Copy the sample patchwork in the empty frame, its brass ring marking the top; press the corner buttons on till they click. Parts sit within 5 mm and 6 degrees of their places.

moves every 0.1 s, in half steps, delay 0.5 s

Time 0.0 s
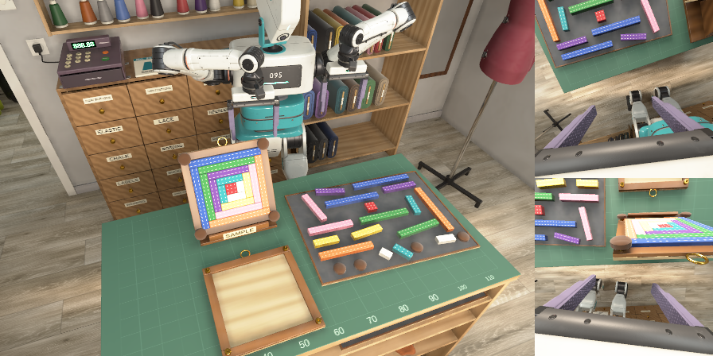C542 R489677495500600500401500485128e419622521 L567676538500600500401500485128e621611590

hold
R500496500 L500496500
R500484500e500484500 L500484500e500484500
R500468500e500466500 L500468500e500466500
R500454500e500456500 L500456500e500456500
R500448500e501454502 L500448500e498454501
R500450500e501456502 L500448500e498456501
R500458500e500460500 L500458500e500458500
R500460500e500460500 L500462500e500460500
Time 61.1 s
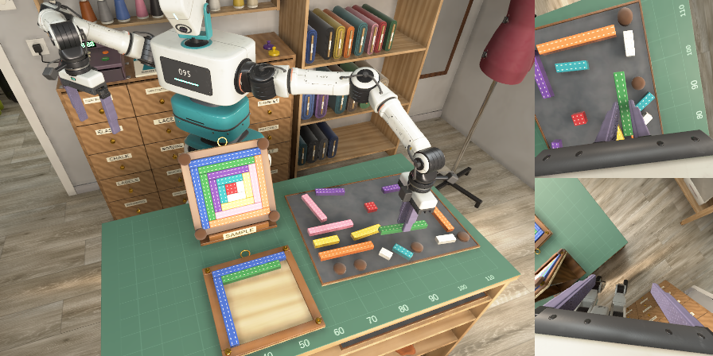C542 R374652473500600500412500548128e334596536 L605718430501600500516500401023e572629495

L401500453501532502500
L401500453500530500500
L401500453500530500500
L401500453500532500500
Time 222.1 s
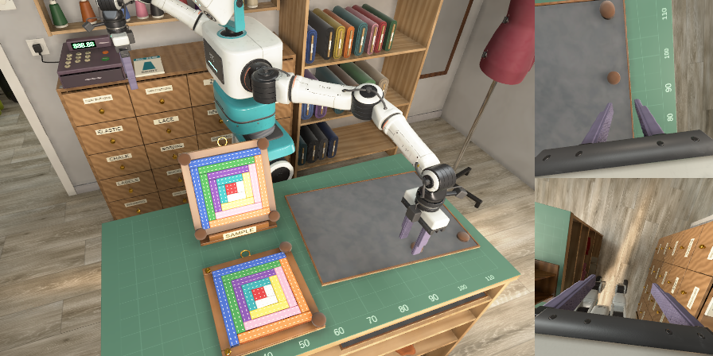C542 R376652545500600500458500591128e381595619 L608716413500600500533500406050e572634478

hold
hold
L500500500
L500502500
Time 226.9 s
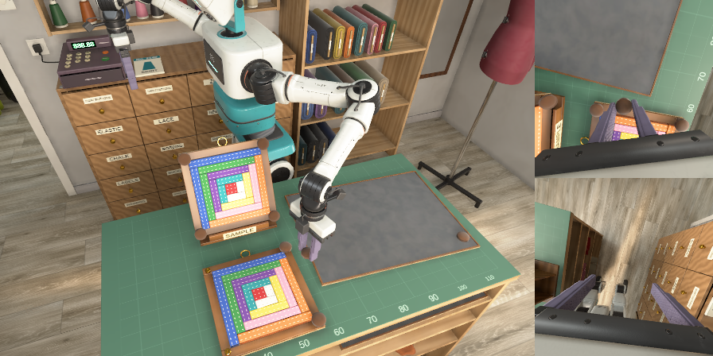C542 R376652545500600500458500591128e381596619 L527717404500600500563500422036e566624465

L390498489500490500500
L390500489498488501500
L391502491498488501500
L392502493500488500500
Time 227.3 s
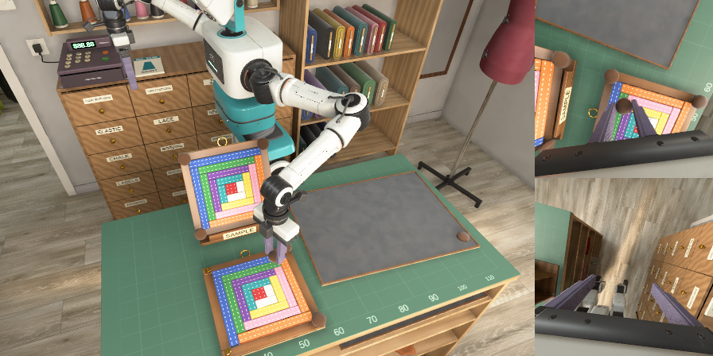C542 R376652545500600500458500591128e381595619 L503717401500600500570500429036e556627452

L401508492500490500500
L418514494498492501500
L447520496498494501500
L471522498
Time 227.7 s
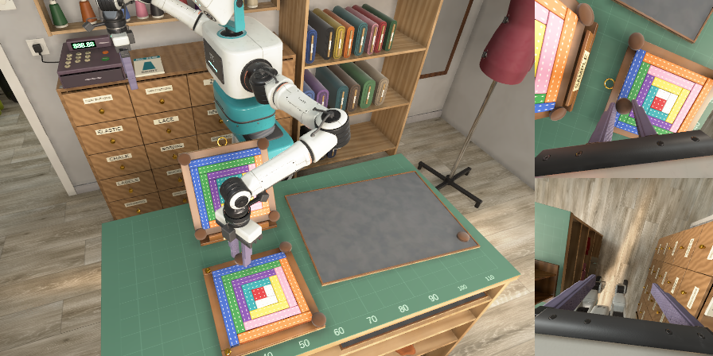C542 R376652545500600500458500591128e381595619 L478717399500600500576500435036e542631439

L490516499
L497506499
hold
hold
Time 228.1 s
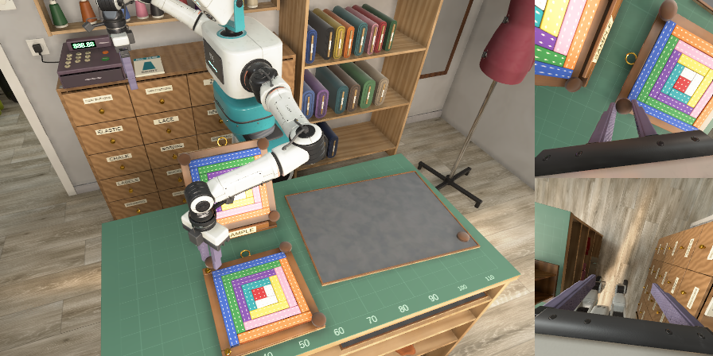C542 R376652545500600500458500591128e381595619 L458719397500600500581500441036e526637431

L501510502
L501518502
L500518500
L497514499
L500514500
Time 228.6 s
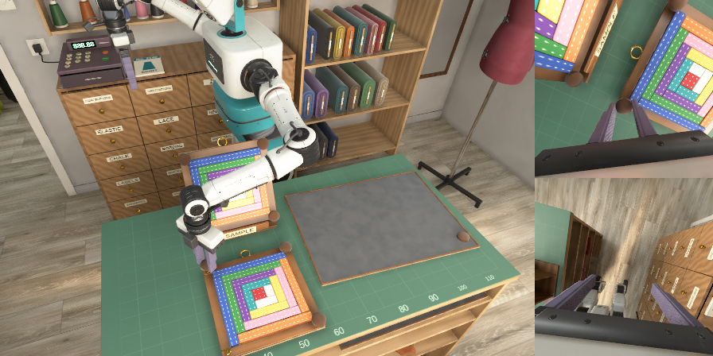C542 R376652545500600500458500591128e381595619 L456722397500600500581500441036e522638430

L500516500
L500516500
L500516500
L501516502
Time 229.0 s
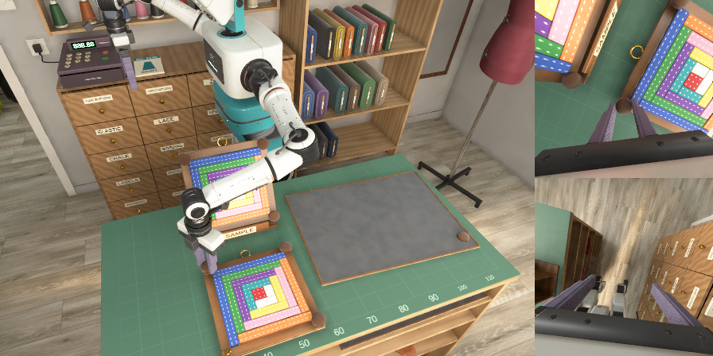C542 R376652545500600500458500591128e381595619 L456725397500600500581500441036e522639430

L501518502502500499500
hold
hold
L501506502
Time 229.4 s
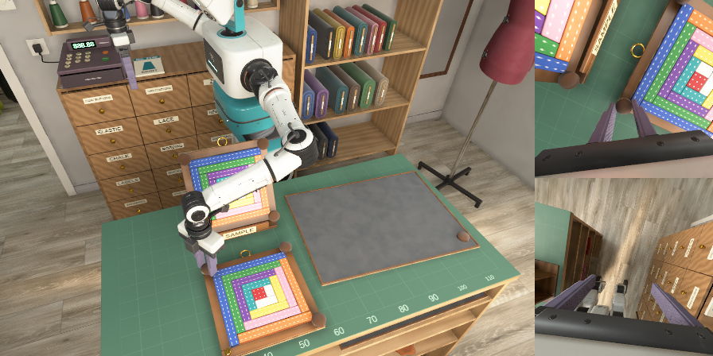C542 R376652545500600500458500591128e381595619 L456727397500600500581500441036e521639429

L501498502
L501496502
hold
hold
hold
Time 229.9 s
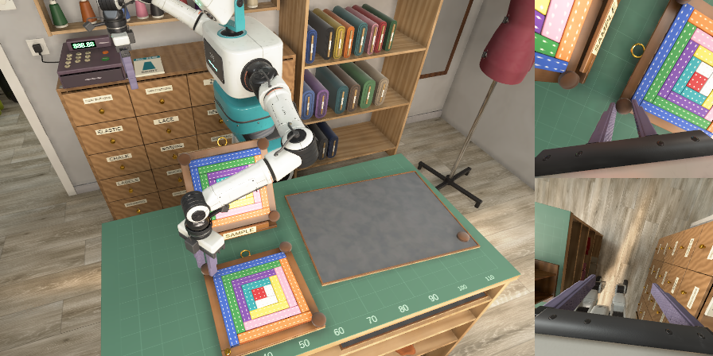C542 R376652545500600500458500591128e381595619 L456727397500600499581500441036e521639429

L499496498500500500510
hold
hold
hold
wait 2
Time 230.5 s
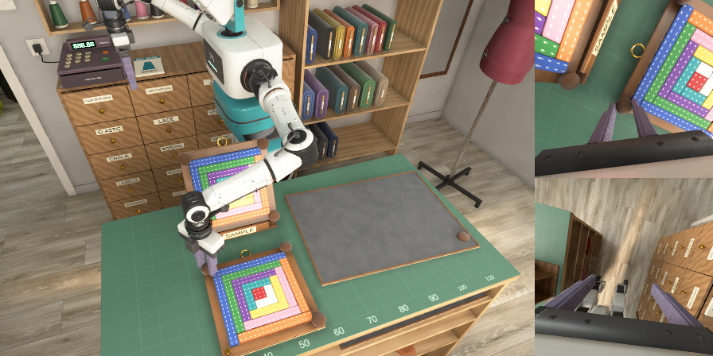C542 R376652545500600500458500591128e381595619 L456727397500600500581500441036e521639430

hold
L501502502
hold
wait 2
L504480500500500500504
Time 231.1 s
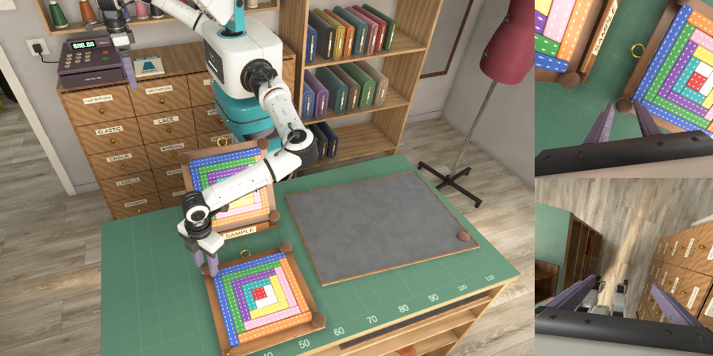C542 R376652545500600500458500591128e381595619 L456727397500600500581500441046e521639430

L516460500500502500500
L546454499500508500500
L575458498500514500500
L595470501500520500500e576476532
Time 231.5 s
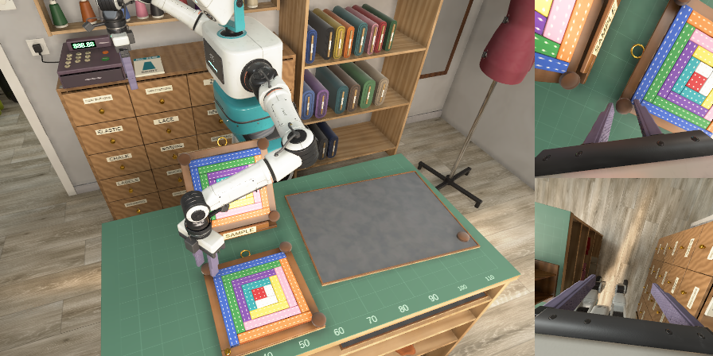C542 R376652545500600500458500591128e381595619 L456727397500600500581500441046e521639430

L606482504502522499500e581480541
L609492505502522499500
L609498505502520499500
L612502507502520499500
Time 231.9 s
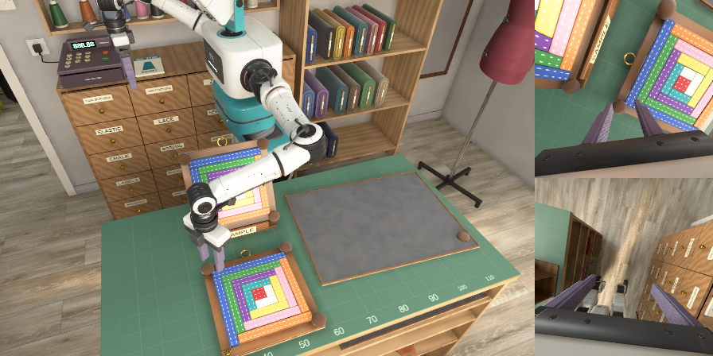C542 R376652545500600500458500591128e381595619 L463719397500600500578500438050e526637431

L610500506500522500500
L609500509500522500500e556488558
L610500511500522500500
L610500511500522500500
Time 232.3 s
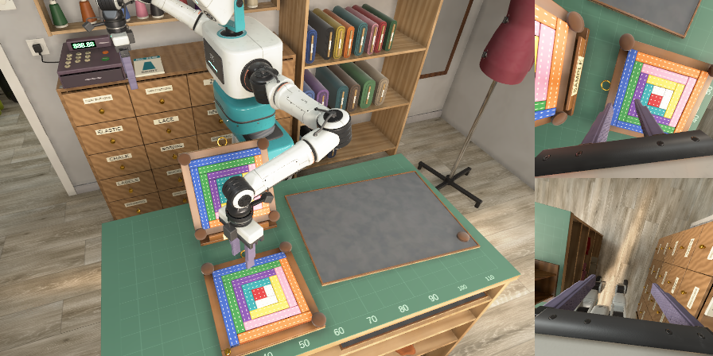C542 R376652545500600500458500591128e381595619 L486715398500600500567500426050e543631440

L611500513501522497500e540492558
L608500516502522499500
L608502516502522499500
L609500518499522498500
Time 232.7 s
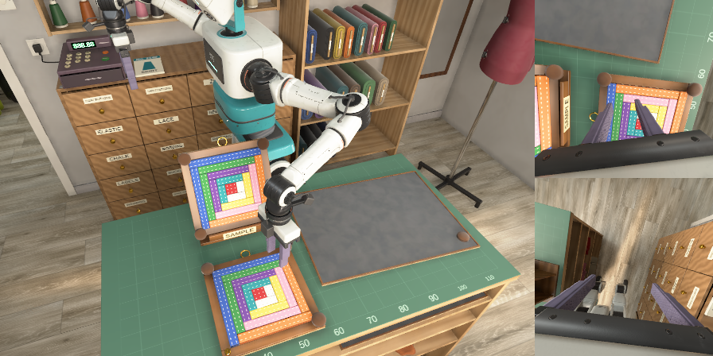C542 R376652545500600500458500591128e381595619 L510715400499600500554500416050e557627453

L608500519499522498500e523504549
L607500522500522500500e522508550
L607500522500522500500e518510543
L608500523500522500500e514508536
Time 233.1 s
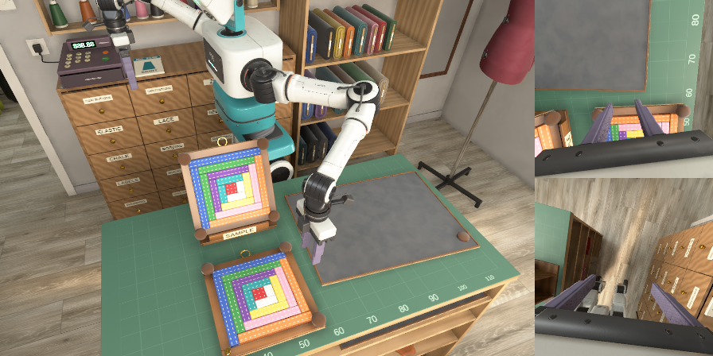C542 R376652545500600500458500591128e381595619 L534715403499600500539501408050e566625465

L609500525502522499500e511512531
L607500526499522498500
L605502527499522498500
L606500529501522497500
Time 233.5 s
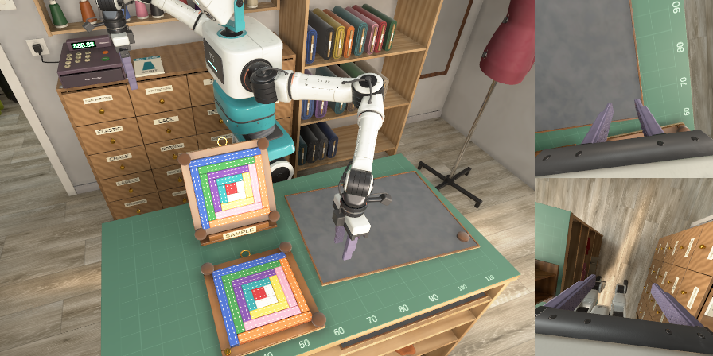C542 R376652545500600500458500591128e381595619 L558715407499600500524500403050e571625477

L605500530501522497500
L606504532499522498500
L601512532500522500500
L588522528500520500500
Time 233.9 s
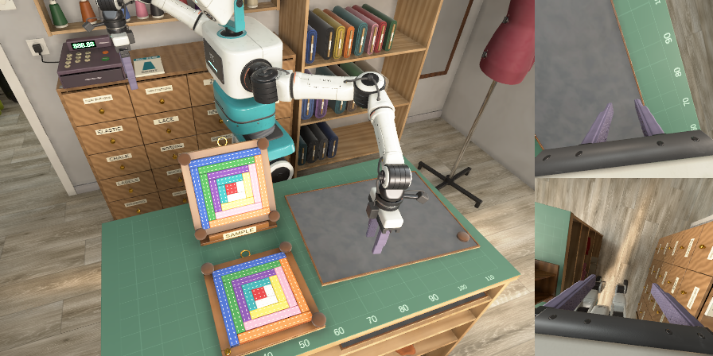C542 R376652545500600500458500591128e381595619 L582716413499600500507500400050e574628484

L570532522501516497500
L545534514501510497500
L522530506
L507518500
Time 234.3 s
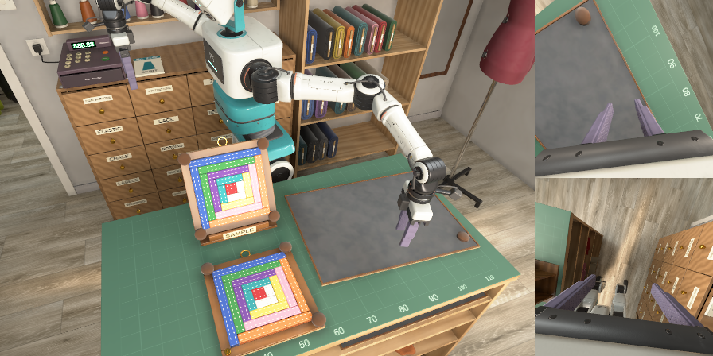C542 R376652545500600500458500591128e381595619 L605716420499600500491500400050e575631487

hold
hold
hold
B500500499
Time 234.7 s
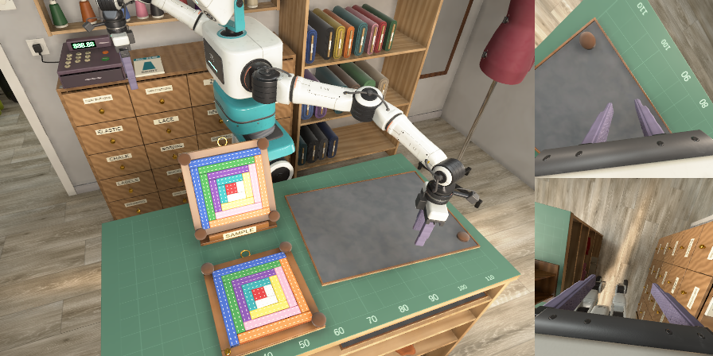C542 R376652545500600500458500591128e381595619 L618723425499600500481500402050e573638482

B500500491
B500500478
L499500498 B500500472
B500500478
B498500491
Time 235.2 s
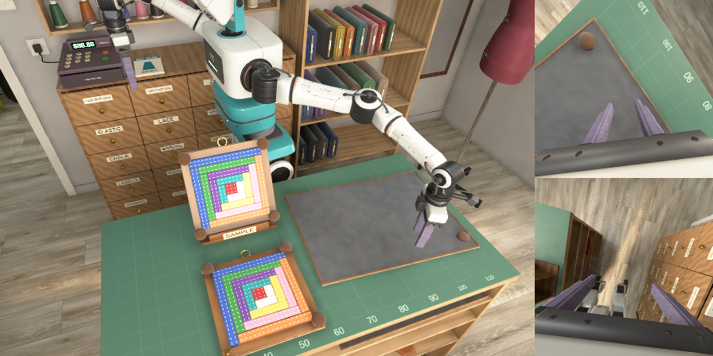C542 R376652545500600500458500591128e381595619 L619724425500600500481500402050e573640481

B489500499
B476500500
B463500498
B452500497
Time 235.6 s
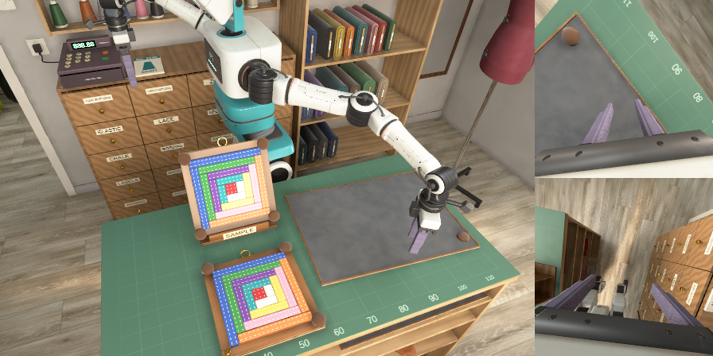C542 R375652551500600500463500593128e384595625 L611724417500600500475500403050e569640477

B444500497
B440500497
B438500496
B440500496
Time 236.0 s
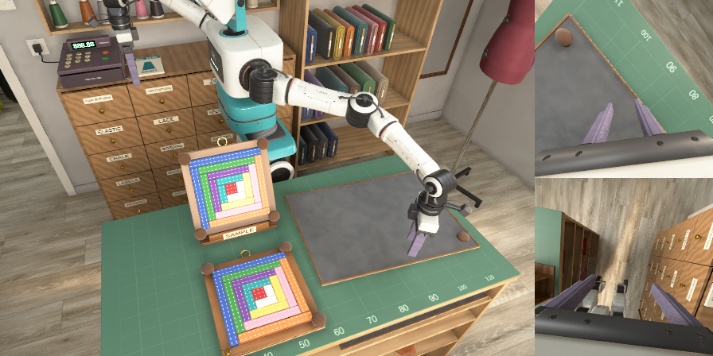C542 R379652554500600500464500593128e390595628 L612724417500600501474501404050e572640477

B444500497
B451500497
B461501498
B473501498
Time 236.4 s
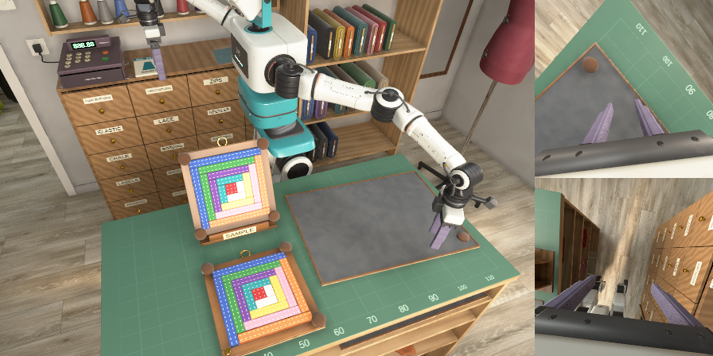C542 R402652564500600500465500594128e412595637 L634724424500600500473500404050e593640485

B486500499
hold
hold
hold
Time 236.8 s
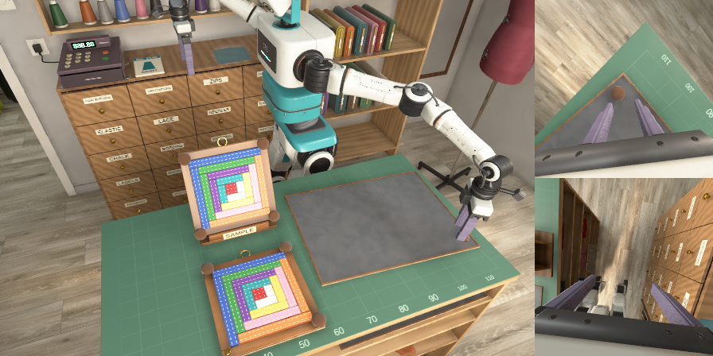C542 R425651574500600500466500594128e436595647 L655724432499600500472500404050e615640493

hold
hold
hold
hold
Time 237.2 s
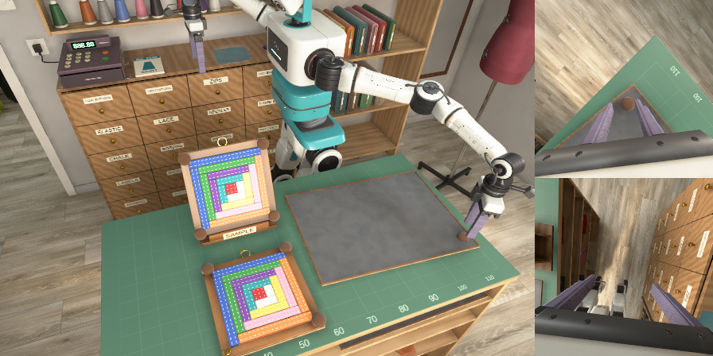C542 R432651577500600500466500594128e444595650 L662724434499600500472500404050e622640495

L493500495
L486504492
L489514493
L496526498
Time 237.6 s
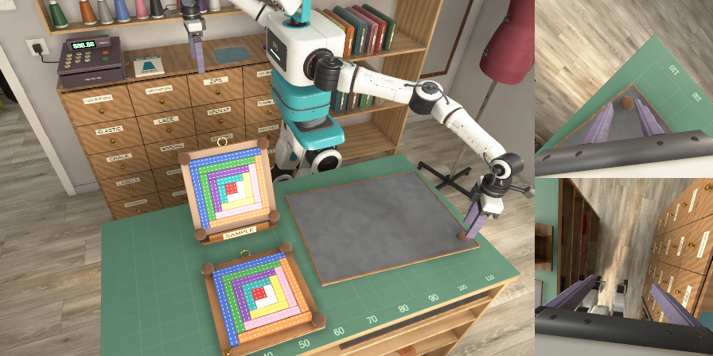C542 R432652576500600500466500594128e444595650 L662724434500600500472500404050e622640495

L500530500
L500528500
L500520500
L500510500
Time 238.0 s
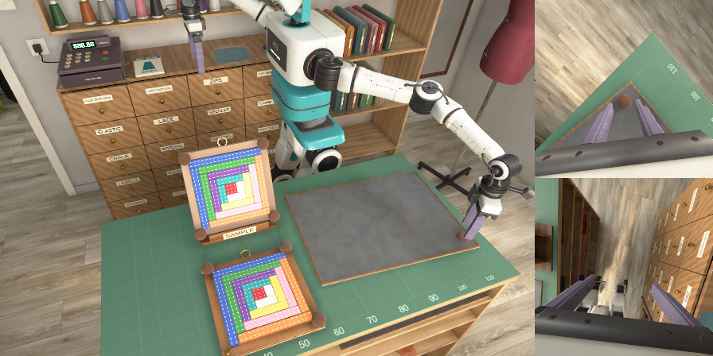C542 R432652577500600500466500594128e444595650 L660725433500600500472500404050e622639495

L500504500
L500502500
hold
L500500500500500500460
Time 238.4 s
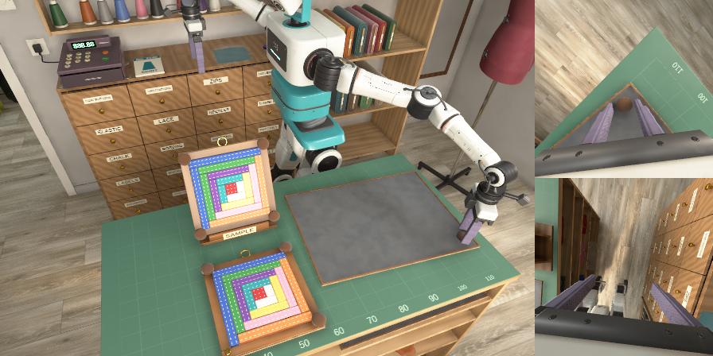C542 R432652576500600500466500594128e444595650 L660731433500600500472500404050e621643493

L500500500500500500460
L500500500500500500460
hold
hold
L500500500500500500463
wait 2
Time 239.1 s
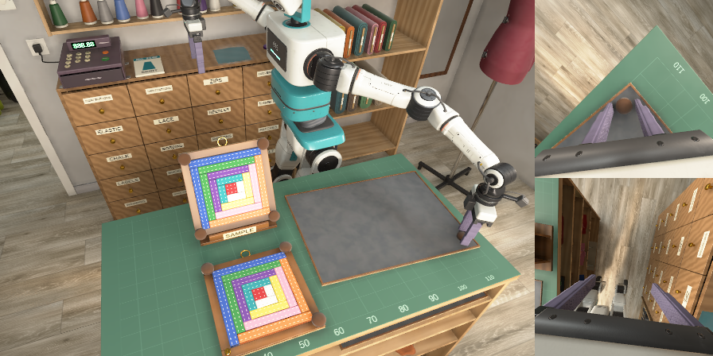C542 R432652577500600500466500594128e444595650 L660732433500600500471500404050e621644493

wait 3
L500480500499500498500
L496460498
L475446484
L451446466
L430456450500502500500
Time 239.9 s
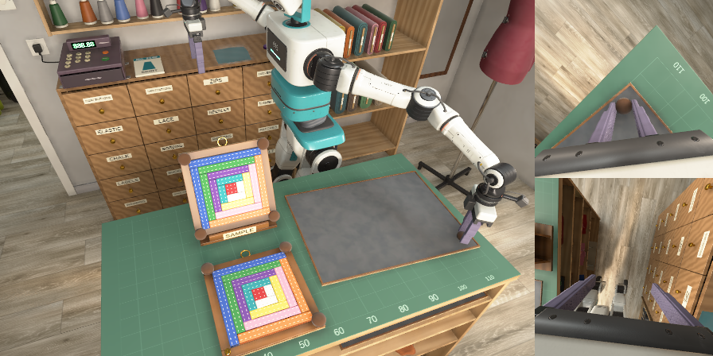C542 R432652577500600500466500594128e444595650 L660732432500600500471500404037e621644493

L415472440501504502500
L409486437501504502500
L409494437500504500500e479498459
L409498434
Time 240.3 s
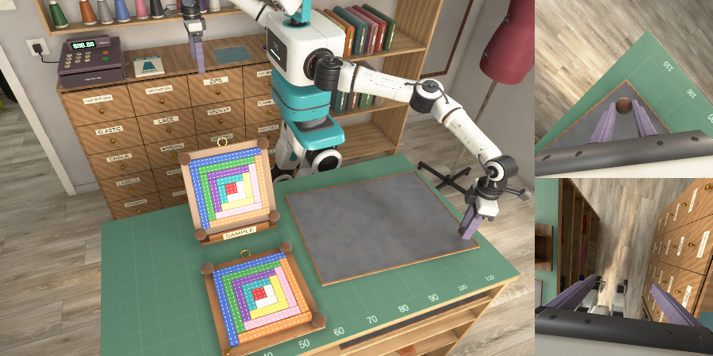C542 R432652577500600500466500594128e444595650 L656723430501600500472500404037e622639495

L409500434498504501500
L409500434
L409500437498502501500
L409500437498504501500
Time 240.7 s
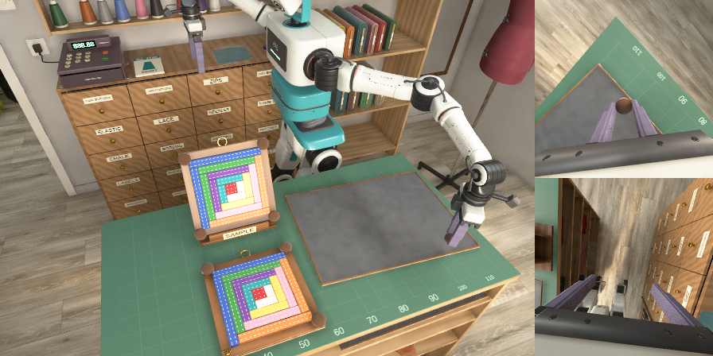C542 R432652576500600500466500594128e444595650 L638718417501600500469500405037e619633489

L409500434e445512440
L409500434500502500500e434514437
L410502436500504500500e421514439
L420506445e422512444
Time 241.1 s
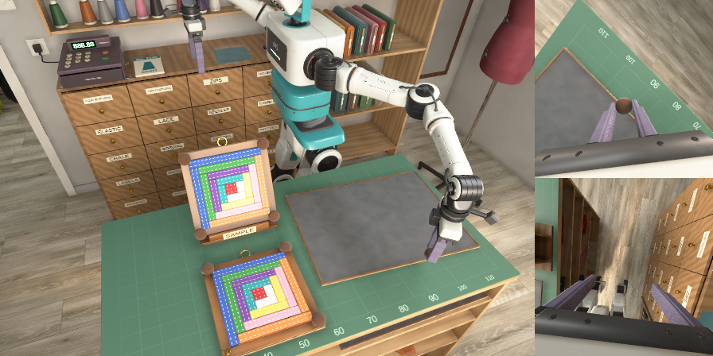C542 R432652577500600500466500594128e444595650 L618717403500600500467500406037e612633477

L431512452
L453516467497502499500
L475518480
L492512491
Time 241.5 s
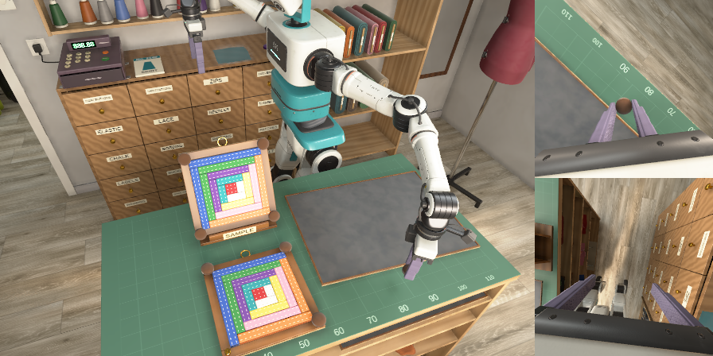C542 R432652577500600500466500594128e444595650 L600717390500600500465500406037e599635464

hold
L500500500
hold
B501500500
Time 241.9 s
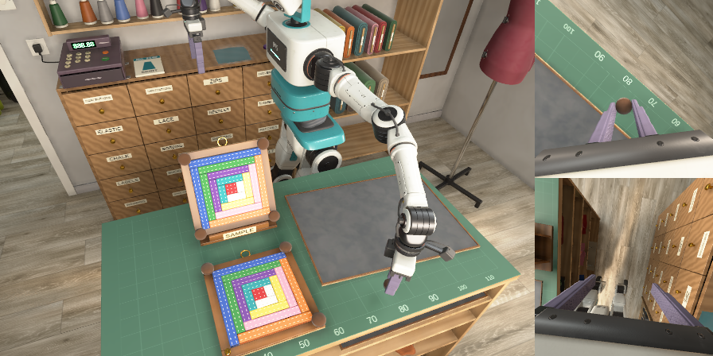C542 R432652576500600500466500594128e444595650 L585720380500600500463500407037e583637454

B505500500
B512500500
B520500500
B528500500
B536500499
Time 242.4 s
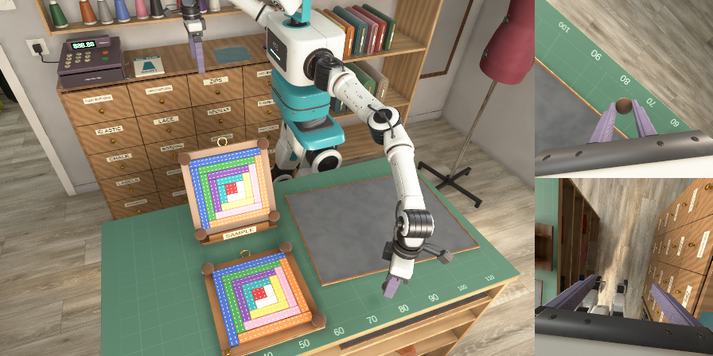C542 R432652577500600500466500594128e444595650 L584721379500600499463499407037e581638453

B543500499
B549500499
B554500500
B559500500
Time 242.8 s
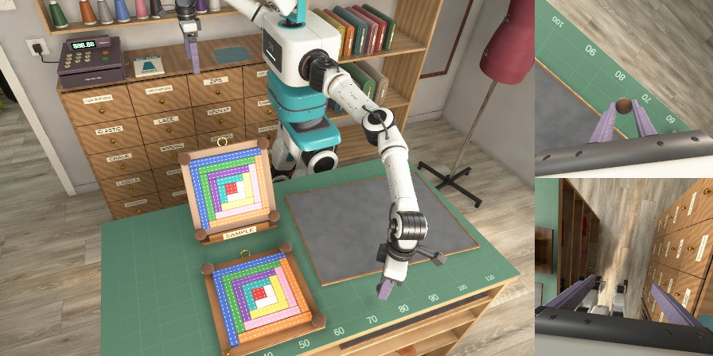C542 R426652574500600500466500594128e439595648 L578721377500600499463499407037e576638451

B564500499
B567500499
B568500499
B569500499
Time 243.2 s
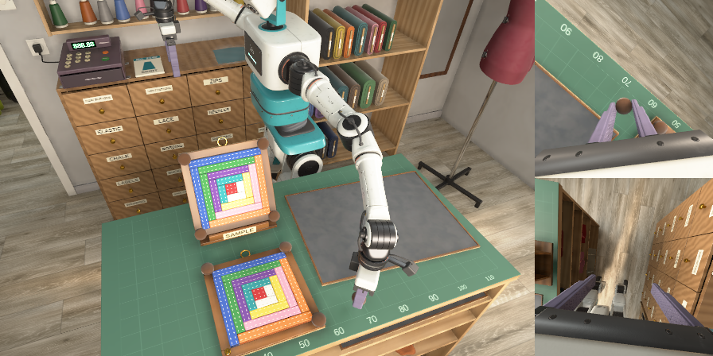C542 R407652568500600500467500594128e422595643 L559721370500600499463499407037e559638445

B570500499
B569500499
B567500499
B563500499
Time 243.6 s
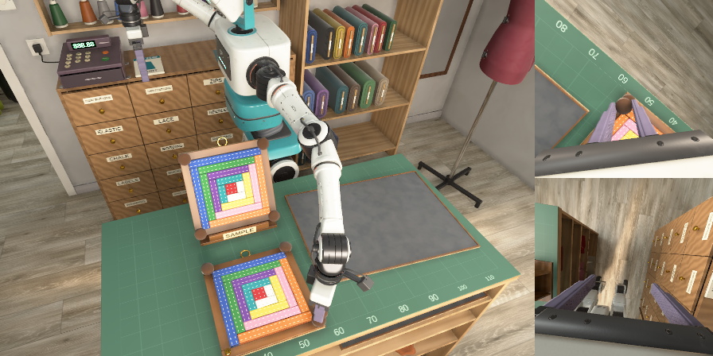C542 R380652559500600500467500594128e396595633 L532721360500600499463499407037e532638435

B560500500
B555500500
B550500499
B543500499
